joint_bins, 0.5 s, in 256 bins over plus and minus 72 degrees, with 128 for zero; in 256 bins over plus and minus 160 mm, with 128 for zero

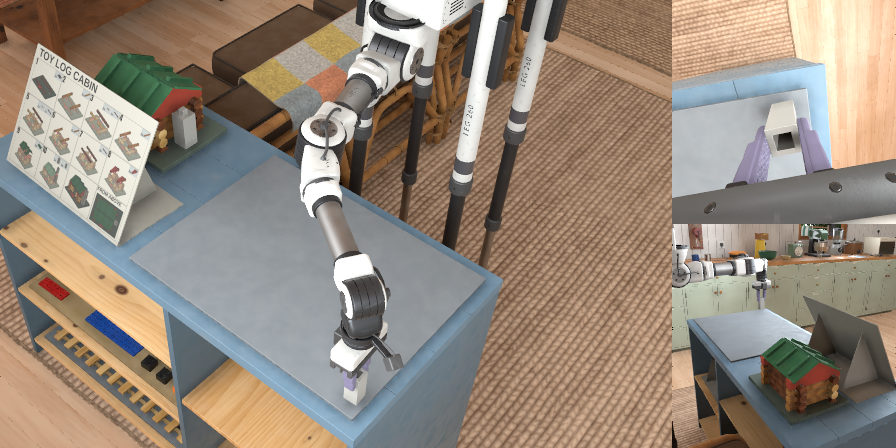R joints -8 90 -97 50 -84 85 -36, 810 370 83, -2 0 -100, 100 6 -2, 30. Torso joints 651. Base. Camera 1571 875 1360, -57 -43 -70, -64 77 5

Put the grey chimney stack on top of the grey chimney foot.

128 132 130 128 130 132 128 0 128 128 128 128
